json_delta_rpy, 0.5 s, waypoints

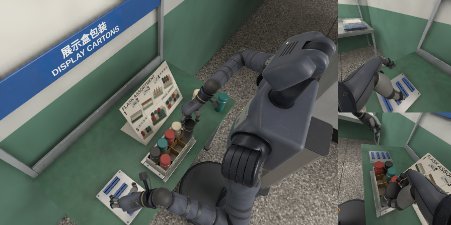R 318 -18 1055, -21 23 -95, 73 68 0, 32, tips 15 15 124, 14 79 125, 6 45 63, -10 43 56, -22 42 51. L 416 420 1053, 58 -28 -77, -43 -90 0, 86, tips 15 3 124, 24 -97 126, 7 -97 125, -10 -40 66, -22 -39 60. Base. Camera 178 531 2024, 23 -48 -85, -87 -49 4

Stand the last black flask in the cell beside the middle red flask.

{"right": {"position": {"x": 8.1, "y": 68.8, "z": -1.9}, "rotation": {"roll": -0.1, "pitch": 0.1, "yaw": 4.6}, "grip": 0.18, "thumb": {"thumb_x": 0.0, "thumb_y": 20.0, "thumb_z": -3.0}, "index": {"index_x": 2.3, "index_y": -20.0, "index_z": -3.1}, "middle": {"middle_x": 0.0, "middle_y": 0.0, "middle_z": -0.1}, "ring": {"ring_x": -0.1, "ring_y": 0.3, "ring_z": -0.2}, "little": {"little_x": 0.5, "little_y": -0.3, "little_z": 0.3}}, "left": {"position": {"x": 0.0, "y": 0.2, "z": -0.2}, "thumb": {"thumb_x": -0.1, "thumb_y": -0.3, "thumb_z": 0.0}, "index": {"index_x": 0.1, "index_y": -0.2, "index_z": -0.1}, "middle": {"middle_x": -0.1, "middle_y": -0.3, "middle_z": -0.1}, "ring": {"ring_x": 0.0, "ring_y": 0.0, "ring_z": -0.1}, "little": {"little_x": 0.2, "little_y": -0.5, "little_z": -0.3}}}
